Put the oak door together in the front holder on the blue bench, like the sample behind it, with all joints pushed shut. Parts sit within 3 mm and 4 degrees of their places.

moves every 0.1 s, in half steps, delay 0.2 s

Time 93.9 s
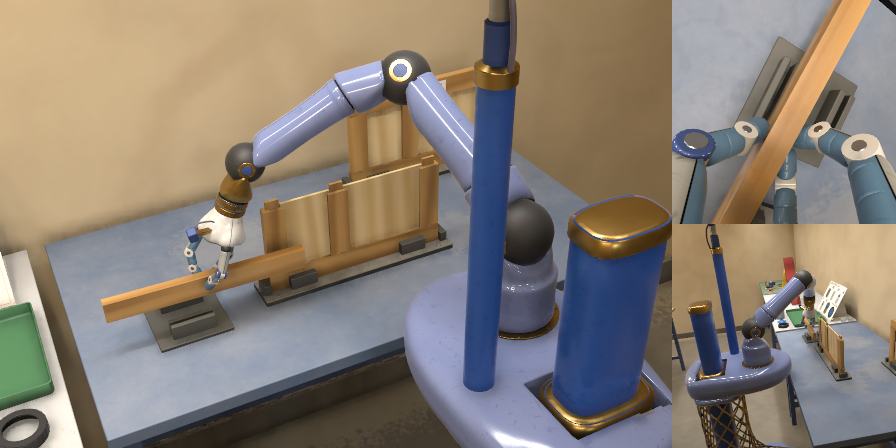C533 R426746582461591488460494591016t500478647i510508644m490508644e524654598

R565402530519508505500t500515493m499492498e583426450
R568406535515506503500i502491499m499492499e587440455
R572412545510506503500e590452462
R577426556e587468475
R583444567e585482492
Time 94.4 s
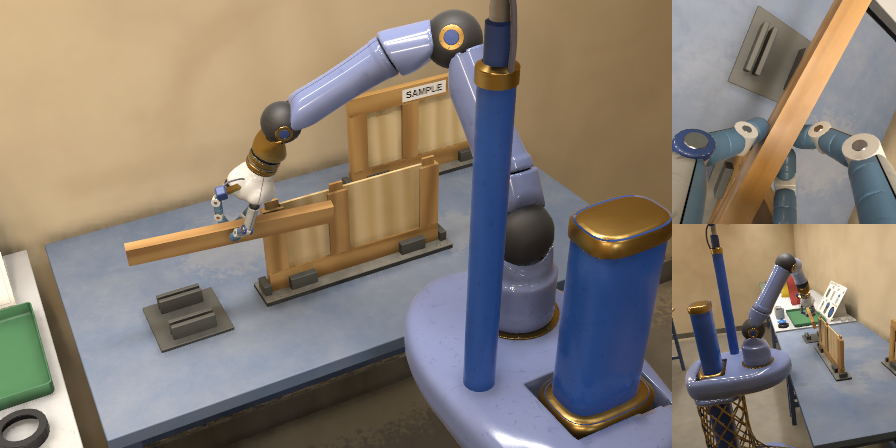C533 R441721589455589508468475592016t500478647i510508644m489508644e544633584

R588460573498498497500e584496510
R595472575491496495500
R597484574485492494500
R600492572481490492500t500514494i502492499m498493499
R602500568477490490500e574548561
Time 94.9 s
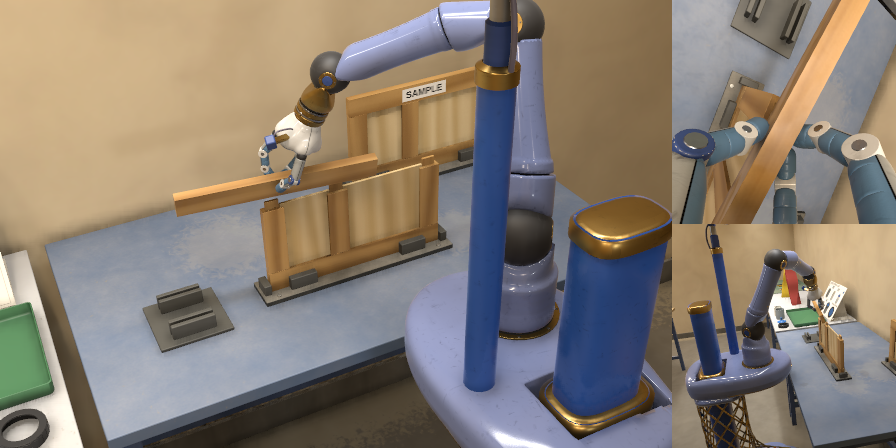C533 R467707609456589506467478592016t500478647i511508645m489508644e573630586

R594506561475490491500
R578508551475490491500t500513494i502493499
R561508539478490492500
R548512531484492492500
R532512521489494496500
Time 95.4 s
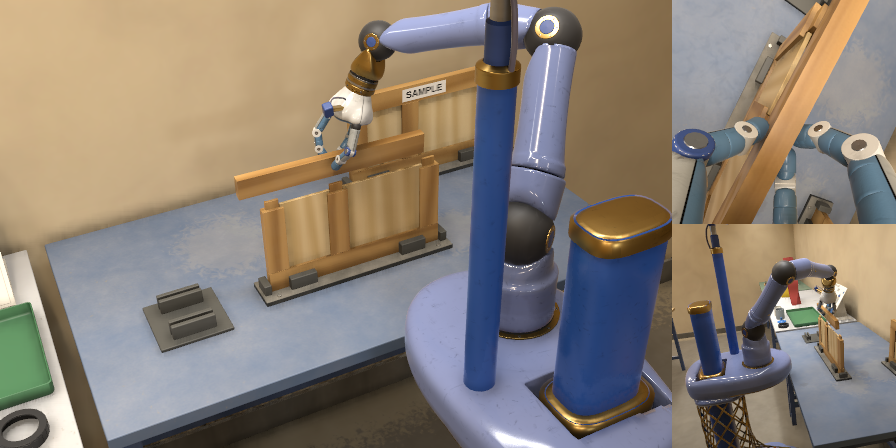C533 R491708624463591483458499591016t500478647i511508645m489508644e587642599

R515506509
hold
hold
R502502499503502500500
R503506495506504501500
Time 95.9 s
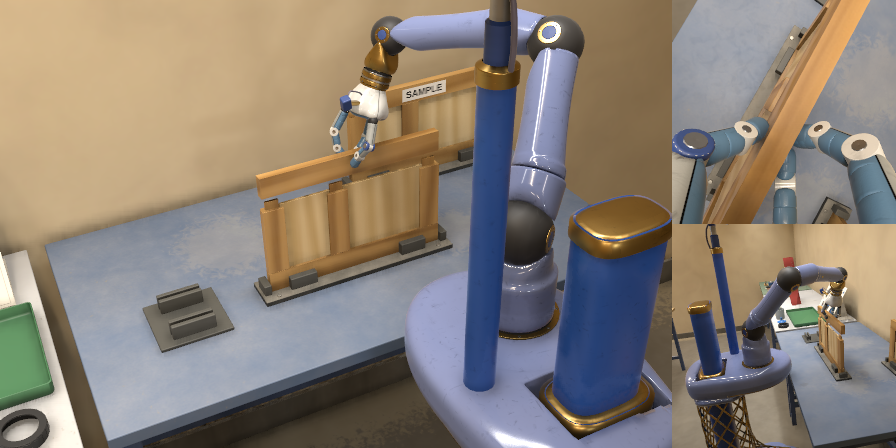C533 R496710628466591476454506589016t500478647i511508645m489508644e588644602

R503508495
R500508497
R500508500
R500508500
R500508500
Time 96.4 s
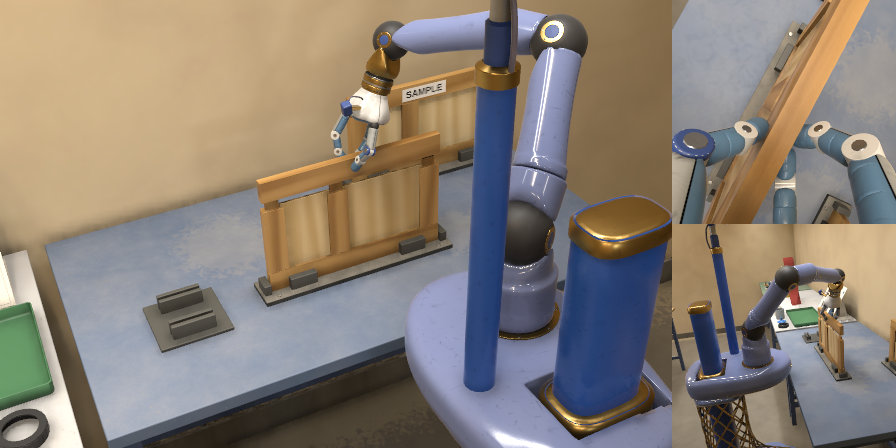C533 R497712627465591479456503590016t500478647i511508645m489508644e589643600

R500508500
R500508500
R500508500
R500510500e505508506
R502512499
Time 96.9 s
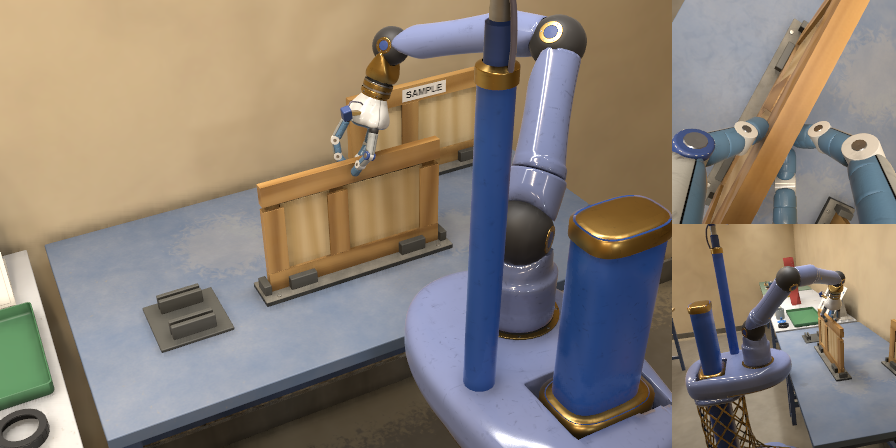C533 R497715627465591479456503590016t500478647i511508645m489508644e589644601

R503512500
R500510500
R500506500
Rt500515493i502492498
Ri501491498m498492499
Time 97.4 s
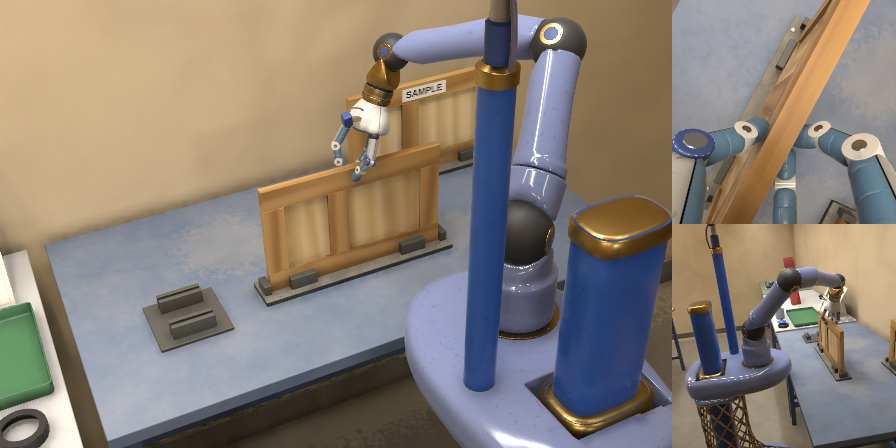C533 R497718627465591479456504590016t500478647i511508644m489508644e589645602

hold
Rt500511495i500494499m500496499
Rt500504499i500498500m500498500
Rt500499500i501500500m499500500
Rt500499500i501500500m498500500
Rt500499500i502501500m497501500
Rt500498499i503501500m497501500
R500500500t500495500i508504501m492503501
Ri509504502m491504502
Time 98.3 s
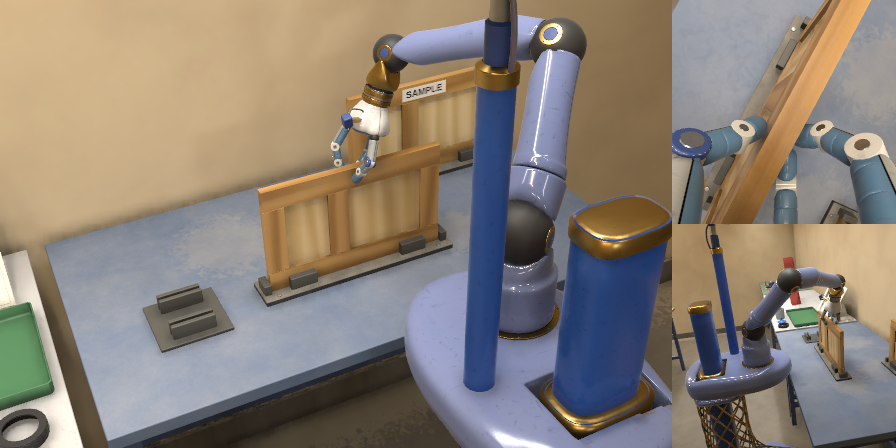C533 R497718627465591479456504590020t500476647i512509644m488509644e589646602

Rt500499500i508503502m492503502
hold
Rm497501501
Rt500501500
hold
